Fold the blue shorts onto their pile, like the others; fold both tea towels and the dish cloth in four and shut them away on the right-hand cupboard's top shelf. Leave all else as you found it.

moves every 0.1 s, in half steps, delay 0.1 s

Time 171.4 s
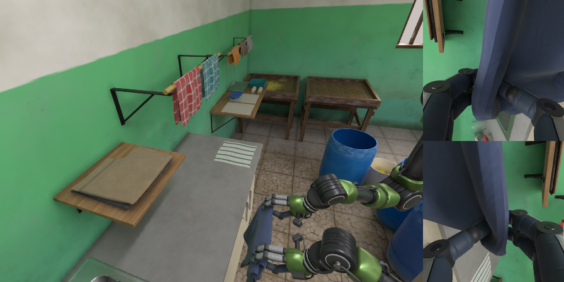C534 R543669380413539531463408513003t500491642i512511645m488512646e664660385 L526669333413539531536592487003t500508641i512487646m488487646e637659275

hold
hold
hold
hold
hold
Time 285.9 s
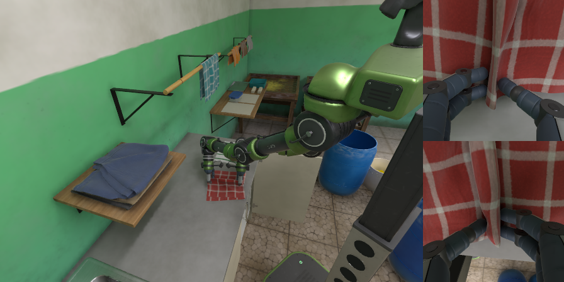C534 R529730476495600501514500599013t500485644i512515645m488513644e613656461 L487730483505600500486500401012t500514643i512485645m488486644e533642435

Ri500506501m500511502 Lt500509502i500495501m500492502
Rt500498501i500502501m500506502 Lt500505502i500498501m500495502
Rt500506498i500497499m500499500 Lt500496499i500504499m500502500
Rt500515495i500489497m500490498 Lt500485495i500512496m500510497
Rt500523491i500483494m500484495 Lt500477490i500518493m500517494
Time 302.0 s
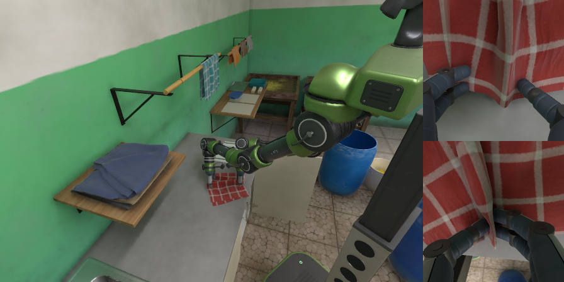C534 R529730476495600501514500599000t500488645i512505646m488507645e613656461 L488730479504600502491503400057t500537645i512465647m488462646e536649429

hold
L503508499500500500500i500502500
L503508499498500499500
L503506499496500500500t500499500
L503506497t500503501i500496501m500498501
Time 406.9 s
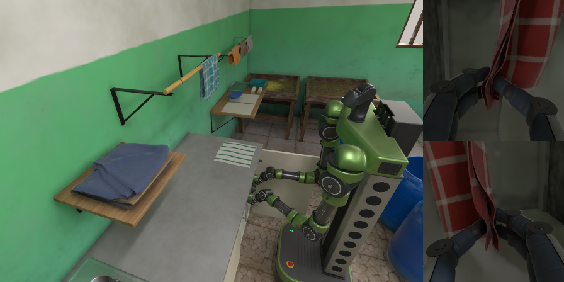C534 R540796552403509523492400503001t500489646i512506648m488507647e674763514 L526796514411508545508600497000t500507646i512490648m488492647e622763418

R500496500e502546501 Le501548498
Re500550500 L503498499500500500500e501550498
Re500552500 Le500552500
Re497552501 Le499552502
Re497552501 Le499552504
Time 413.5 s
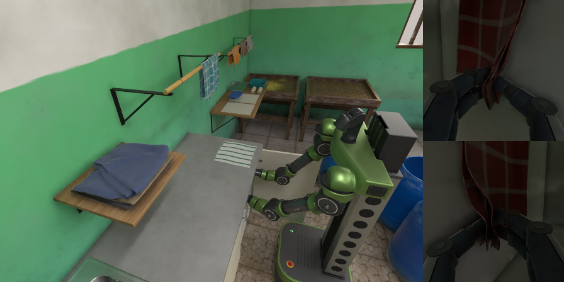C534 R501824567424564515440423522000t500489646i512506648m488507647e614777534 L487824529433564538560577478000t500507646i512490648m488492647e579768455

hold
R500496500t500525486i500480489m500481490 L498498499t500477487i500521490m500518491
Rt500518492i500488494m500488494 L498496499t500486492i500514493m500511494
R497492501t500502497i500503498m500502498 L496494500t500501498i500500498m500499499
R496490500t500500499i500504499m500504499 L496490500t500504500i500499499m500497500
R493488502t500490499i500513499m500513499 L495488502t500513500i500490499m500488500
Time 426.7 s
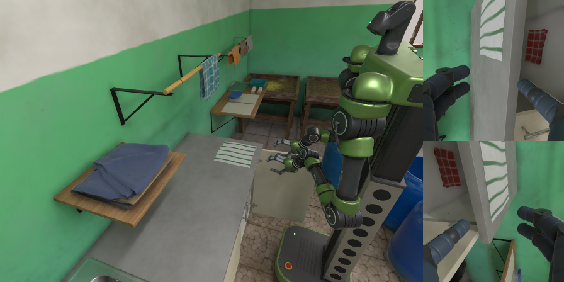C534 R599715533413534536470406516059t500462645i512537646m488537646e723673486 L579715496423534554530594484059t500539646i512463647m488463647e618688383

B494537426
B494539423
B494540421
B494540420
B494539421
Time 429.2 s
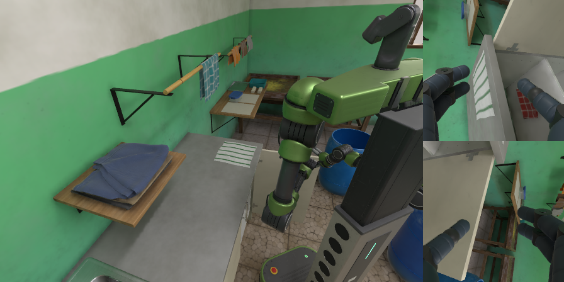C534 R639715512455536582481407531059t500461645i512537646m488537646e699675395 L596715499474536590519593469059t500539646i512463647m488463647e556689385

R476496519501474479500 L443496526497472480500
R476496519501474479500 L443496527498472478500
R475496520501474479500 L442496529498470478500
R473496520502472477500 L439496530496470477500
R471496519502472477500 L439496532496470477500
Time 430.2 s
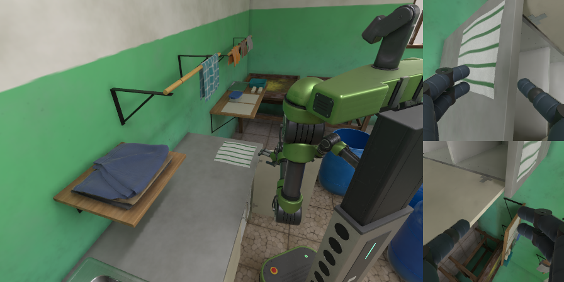C534 R627714521440551561443419512059t500461645i512537646m488537646e691686414 L570714512453553570561577482059t500539646i512463647m488463647e569691393

R461496517501470475500 L438496539497466475500
R459496517501470475500 L438496539497466475500
R458496516503468475500 L438496540497466475500
R456498513503468475500 L440498539497466473500
R456498513503468475500 L441496542497464473500
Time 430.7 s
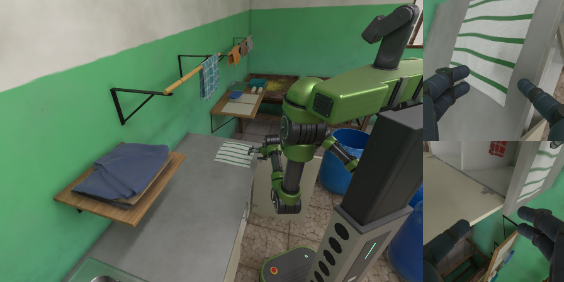C534 R619714524438563547427431495059t500461645i512537646m488537646e686690427 L556715520448565556577564498059t500539646i512463647m488463647e571692407

R452498514501468475500 L442496540497464473500
R450498513501468475500 L444496541497464475500
R448498514502468473500 L446498541497466475500
R448498514504468474500 L448498542497466473500
R446498514503468475500 L448498540497466473500
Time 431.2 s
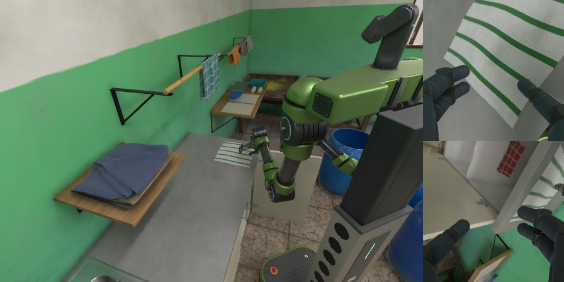C534 R609714527441573535420445478059t500461645i512537646m488537646e677692441 L544715528449575541586549517059t500539646i512463647m488463647e569691422

R444498513503468475500 L450498541497464473500
R442498512501468475500 L453498540497464473500
R441498514501468475500 L453500540497466473500
R441500514501468475500 L455500539497466475500
R439500515503468475500 L458500538497466475500
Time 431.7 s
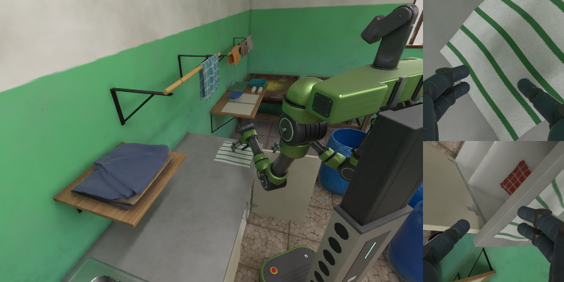C534 R596715531450584521419463455059t500461645i512537646m488537646e666691453 L532715538457587525586530541059t500539646i512463647m488463647e563686437

R439500515503468475500 L461498536497466475500
R437500514503468475500 L461500536497468473500
R439500515502470477500 L461500534497468475500
R439500515502470477500 L463500535497468475500
R439500515502472477500 L466500534498468476500
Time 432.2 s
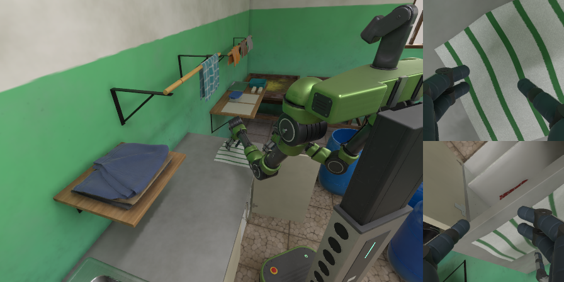C534 R582716534463592512427479435059t500461645i512537646m488537646e652687463 L523716547471595513577516561059t500539646i512463647m488463647e555680449

R439502515502472477500 L466500532498468478500
R439502515502472477500 L468500528498470478500
R439500515501472479500 L470500529498470478500
R442500517503472480500 L470502527498472478500
R442500517503474480500 L473502526497472480500
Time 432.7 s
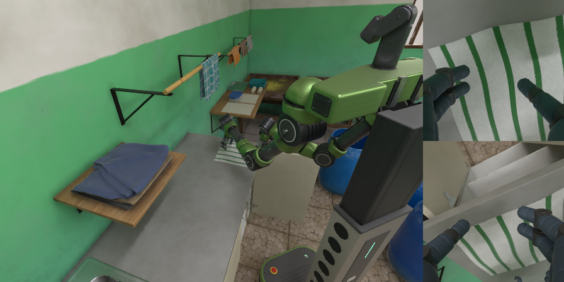C534 R569716538478597506440492421059t500461645i512537646m488537646e638680470 L516716554486599505562505578059t500539646i512463647m488463647e548672458

R445502515503474482500 L474500524497472480500
R445500515503476482500 L476500523499472480500
R449502515503476482500 L477500521499474480500
R454502515502478484500 L478504519498476482500
R469514509500484489500 L485514511497484490500
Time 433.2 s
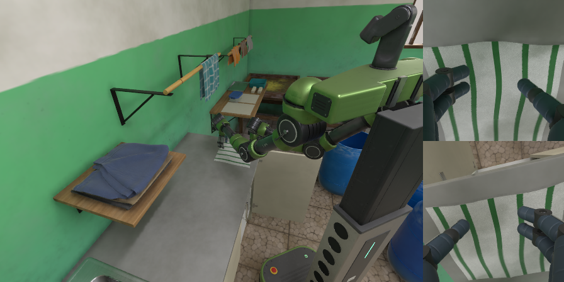C534 R556717542492600505456501410059t500461645i512537646m488537646e625671476 L510717559501600502545498589059t500539646i512463647m488463647e541664465

R485526505497492497500 L496526505497492497500
R500538500495498502500 L502536501496498500500
R504538500 L504536500495500502500
R505526498 L504524500
hold
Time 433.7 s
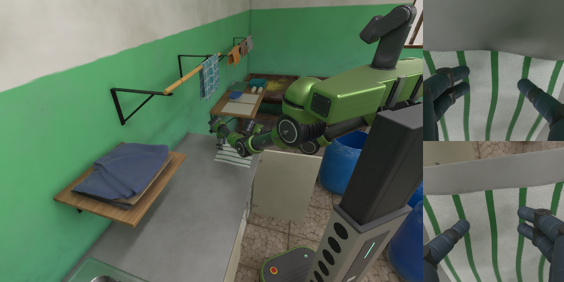C534 R552723543496600503462501407059t500461645i512537646m488537646e621666478 L508723561506600499538499592059t500539646i512463647m488463647e538659469

L503502497
hold
hold
R503500499
hold
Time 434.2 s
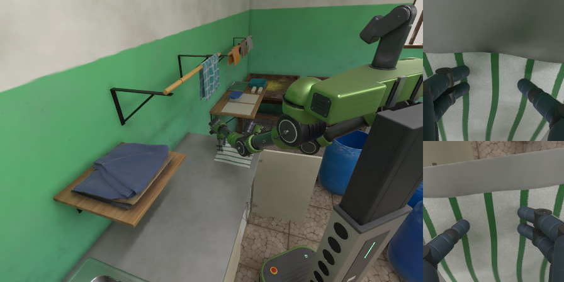C534 R552725543495600502462501407059t500461645i512537646m488537646e621666478 L508725561505600498538500592059t500539646i512463647m488463647e538659469

L505496498
L505494498
hold
hold
hold
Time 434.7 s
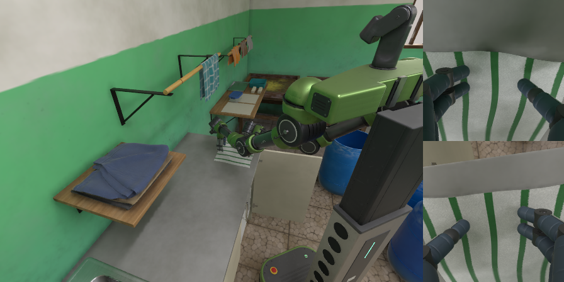C534 R552725543495600502462501407059t500461645i512537646m488537646e621666478 L508725561505600498538500592059t500539646i512463647m488463647e539659469

R503506497498500495500 L504506495502500505500
R502514494495500490500 L505514493505500510500
R502520494 L505522491505500510500
R502520494 L504520495
R503518497 L503516497
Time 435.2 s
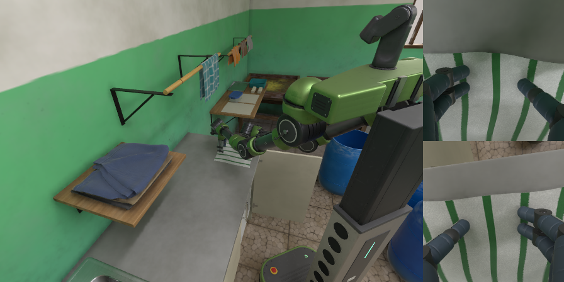C534 R552727543500600501462500407059t500461645i512537646m488537646e618664479 L509727561501600500538500592059t500539646i512463647m488463647e540662467

R503512499 L503512499
R503508499 L503508499
R503504499
hold
hold
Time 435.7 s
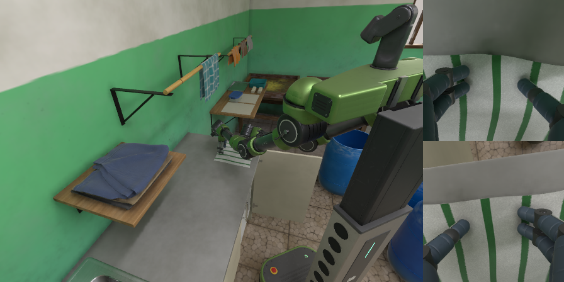C534 R552730542500600500462500407059t500461645i512537646m488537646e618663479 L509730561500600500538500592059t500539646i512463647m488463647e541662467

R504504500i500501501 Lm500499500
Lm500501500
Rt500508499i500494500m500494500 Lt500492499i500506500m500506500
Rt500517497i500487498m500487498 Lt500483497i500513498m500513498
Rt500523495i500482497m500482497 Lt500477495i500518497m500518497
Rt500519495i500484497m500484497 Li500516497m500516497
Rt500509498i500490499m500490499 Lt500491498i500509499m500510499
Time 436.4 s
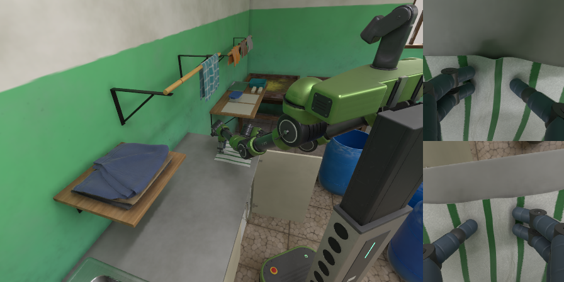C534 R552730542500600500462500407035t500475643i512528645m488527645e618663480 L509730561500600500538500592035t500525643i512473645m488473645e541662467

Rt500502501i500496501 Lt500498500
Rt500495503i500501502m500502502 Lt500504502i500499501m500498501
Rt500489504i500508503m500508503 Lt500511503i500492502m500492502
Rt500485504i500512503m500512503 Lt500514504i500488503m500488503
Rt500487502i500512502m500512502 Lt500512503i500488503m500488503
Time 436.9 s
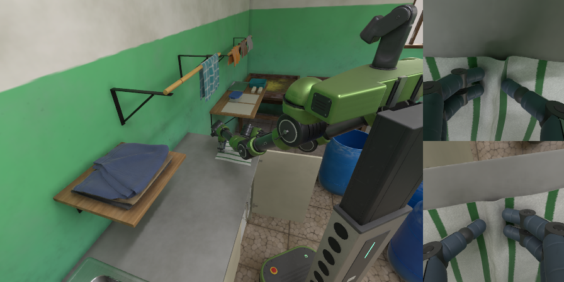C534 R552730542500600500462500407022t500480643i512519645m488520645e618663479 L509730561500600500538500592023t500520643i512480644m488480644e541662467

Rt500489502i500512502m500511502 Lt500509502i500490502m500489502
Rt500491501i500511501m500510501 Lt500506501i500492501m500491501
Rt500493501 Lt500505501i500493501m500492501
Rt500498501i500503501m500503501 Lt500501500i500498500m500498500
Rt500507499i500496500m500495500 L501504496t500493498i500506499m500506499
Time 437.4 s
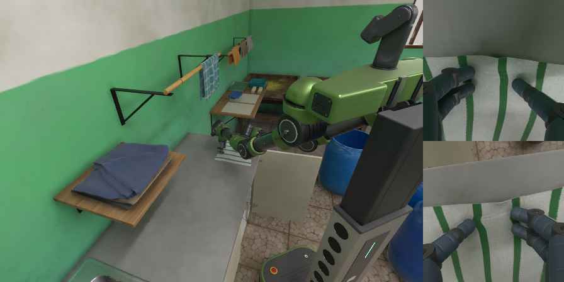C534 R552730543500600501462500407045t500468645i512530646m488531646e618663480 L509730561500600500538500592046t500532646i512469647m488469647e541662467

Rt500516496i500488498m500488498 Lt500484496i500512498m500513498
Rt500523493i500482496m500482496 Lt500477493i500518496m500519496
R503504499t500516495i500486497m500486497 Lt500483495
Rt500489503i500508502m500508502 Lt500492499i500508499m500508499
Ri500516504m500515504 Lt500501502i500502501m500502501
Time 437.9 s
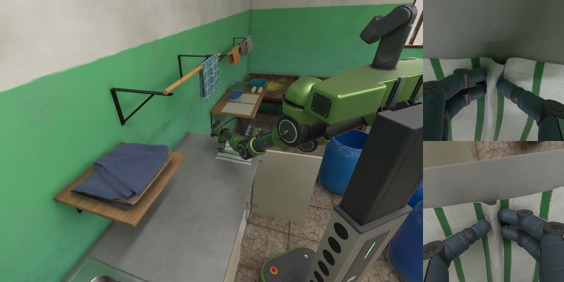C534 R552731542500600500462500407009t500488640i512514643m488515643e618663479 L508731560500600500538500592008t500511640i512485643m488486643e540662467

Rt500487504i500516504 Lt500503503m500499502
Rt500494502i500512503m500511503 Lt500506503i500496502m500496502
Rm500508502 Lt500511503i500492502m500491502
Rt500499501 Lt500513503i500488502m500488502
Rt500501500i500503501m500502501 Lt500512502i500489502m500489502
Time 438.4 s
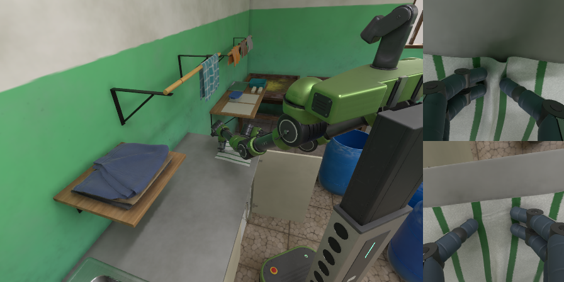C534 R552730543500600500462500407040t500472646i512529647m488529647e618663480 L509730561500600500538500592018t500518644i512483645m488483645e541662467

Rt500505498i500496499m500495499 Lt500510502i500490502m500490502
Rt500509497i500492498m500491498 Lt500508501i500493501m500492501
Rt500509497i500491498m500491498 Lt500506501i500494501
Rt500506499i500494499 Lt500505501m500494501
Rt500493502i500503501m500504501
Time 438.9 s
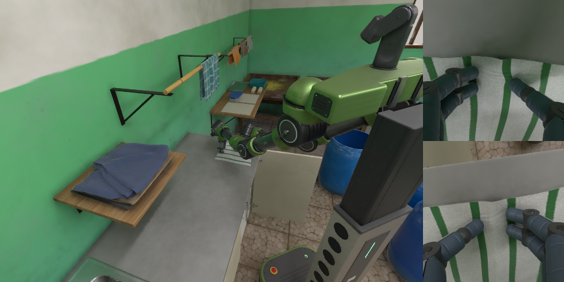C534 R552730542500600500462500407024t500480643i512522645m488522645e618663480 L509730561500600500538500592038t500528645i512474646m488473646e540662467

Rt500494503i500503502m500503502 Lt500498499i500501500m500501500
Rm500504502 Lt500487496i500509498m500509498
Ri500502502m500503502 Lt500479493i500516496m500516496
Rt500497501i500503502 Lt500478492i500517495m500518495
Rt500503499i500499500m500498500 Lt500484494i500515496m500515496
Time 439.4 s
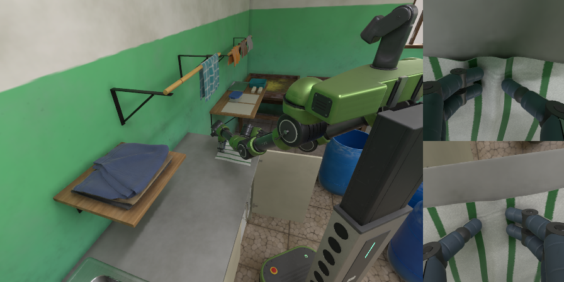C534 R552730542500600501462500407029t500477645i512523646m488523646e618663480 L509730560500600500538500592015t500514641i512483644m488482644e540662467

Rt500510497i500493498m500492498 Lt500492498i500509498m500509498
Rt500516494i500488496m500488496 Lt500501503i500502501m500502501
Lt500504504i500499502m500498502
Rt500506498i500495499m500495499 Lt500506504i500497502m500497502
Rt500499502i500500501m500500501 Lt500505503i500497502m500497502
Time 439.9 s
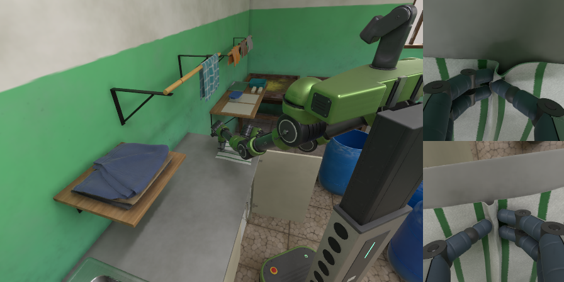C534 R552731542500600500462500407004t500491640i512512643m488512643e618663480 L508731561500600500538500592000t500507641i512491643m488491643e541662467

Rt500496503i500502502m500502502 Li500497502m500497502
Rt500494503i500504502m500504502 Lt500506502i500495502m500495502
Rt500492503i500506502m500506502 Lt500508502i500492502m500493502
Rt500492503i500506503m500506503 Lt500509502i500492502m500492502
Rt500492502i500506502m500506502 Lt500507502i500492502m500493502
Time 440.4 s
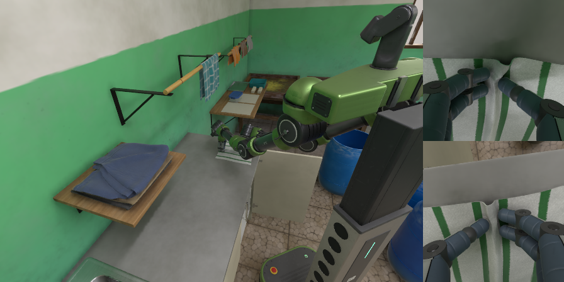C534 R552730542500600501462500407013t500485644i512515645m488515645e618663479 L509730561500600500538500592013t500515644i512486645m488486645e541662467

Rt500493502i500505502m500505502 Lt500506502i500493502m500494502
Rt500501500i500500501m500500501 Lt500499500i500500501m500501500
Rt500509497i500494498m500494498 Lt500490497i500508498m500508498
Rt500518494i500488496m500487496 Lt500481492i500515495m500515495
Rt500520491i500485494m500485494 Lt500480491i500516494m500516494
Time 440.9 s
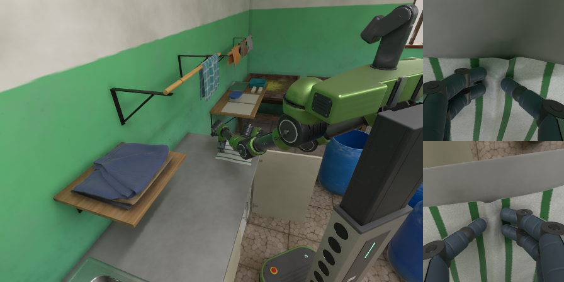C534 R552730542500600501462500407017t500482645i512517646m488516646e618663480 L509730561500600500538500592017t500518645i512483646m488484646e540662467

Rt500511495i500491497m500491497 Lt500489496i500510497m500510497
Rt500502500i500497500m500497500 Lt500499501i500503500m500503500
Rt500499502i500500501m500499501 Lt500500501i500501500m500502500
Rt500498502i500501501m500500501 Lt500501502i500501501m500501501
Rt500501501i500499501m500498500 Lt500499501i500502500m500502500
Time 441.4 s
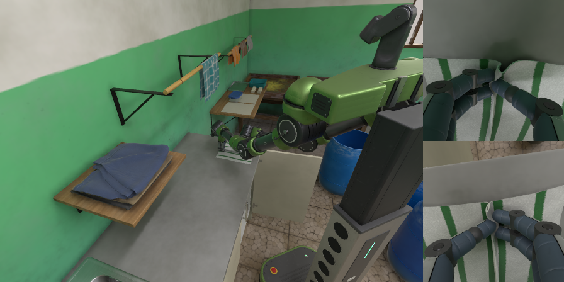C534 R552731542500600500462500407000t500494641i512508644m488507644e618663479 L509730561500600500538500592000t500506641i512493644m488493644e541663467

Rt500508497i500493498m500493498 Lt500492497i500508498m500507498
Rt500514493i500489495m500489495 Lt500486493i500512495m500512495
Rt500514493i500488495m500487495 Lt500485492i500513494m500513494
hold
Rt500514493
Ri500488495
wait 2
Rt500509496i500493497m500492497 Lt500491496i500508497m500508497
Rt500498500i500502500m500501500 Lt500502501i500498501m500498501
Rt500489503i500509502m500509502 Lt500510503i500491502m500491502
Rt500487503i500510502m500510502 Lt500512503i500489502m500489502
Rt500488504i500511503m500511503 Lt500512503i500489502m500488502
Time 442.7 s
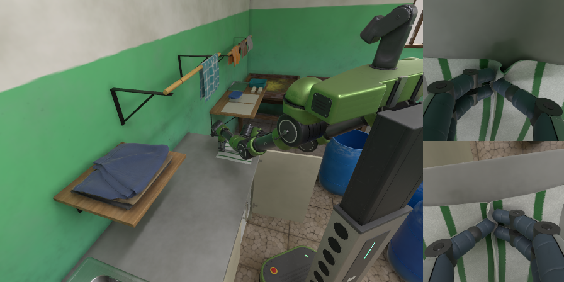C534 R552730543500600501462500407001t500490643i512509645m488509645e618663479 L509730561500600500538500592002t500510643i512491645m488491645e541662467

Rt500492502i500509502m500510502 Li500491502m500490502
Rt500494502i500507502 Lt500505502i500493502
Rt500492501i500509501m500509501 Lt500506501i500492501m500492501
Rt500493501 Lt500506501i500493501
Rt500491501i500510501m500509501 Lt500508501i500491501m500492501
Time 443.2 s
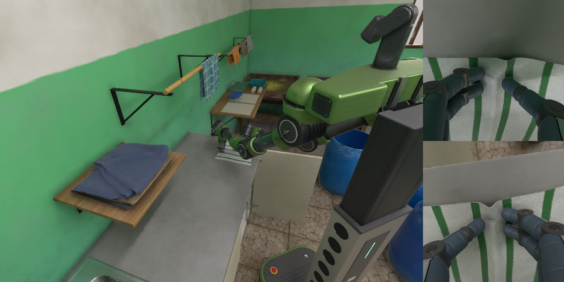C534 R552730542500600501462501407022t500480646i512519647m488520647e618663480 L509730561500600500538500592023t500520646i512480647m488480647e540662467

Lt500507501
Rt500491500i500509500m500509500 Lt500509500i500491500m500492500
Lt500508500m500492500
Rt500490500i500510500m500509500 Lt500510500i500491500m500491500
Rt500491500i500509501 Lt500509500i500492500m500492500
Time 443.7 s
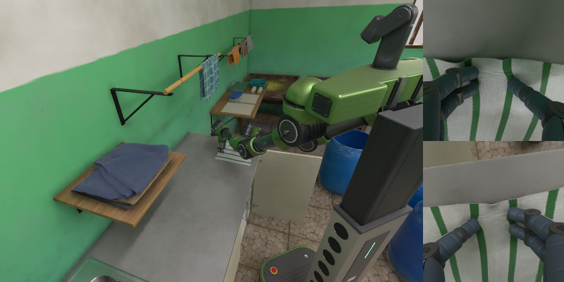C534 R552730542500600501462500407035t500474645i512525646m488526646e618663480 L509730561500600500538500592035t500526645i512474646m488474646e540662467

Rt500489501i500511501m500510501 Lt500510500i500490500m500490500
Rt500492500 Lt500508500i500492501
Rt500491500i500511501m500511501 Lt500509500i500490501m500490501
R503504497501500498500 Lt500503500i500495501m500496501
Rt500504500i500498500m500498500 Lt500491499i500505500m500506500
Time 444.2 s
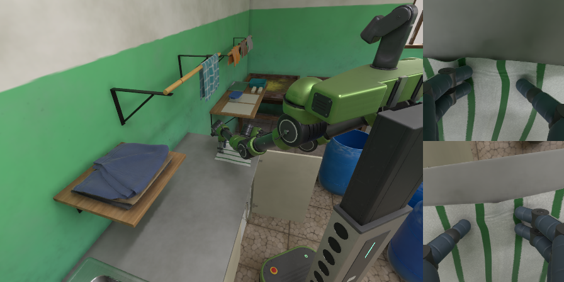C534 R552730543500600500462500407057t500461645i512535646m488535646e618663480 L509730561500600500538500592057t500538645i512465646m488464646e540662467

Rt500517498i500488499m500488499 Lt500480496i500515498m500515498
Rt500526494i500480496m500480496 L503504497503500499500t500473493i500521496m500522496
Rt500501500i500498500m500498500
Rt500503500i500497500m500497500 Lt500512503i500491502m500492502
Rt500506500i500495500m500495500 L503498499i500482504m500483504
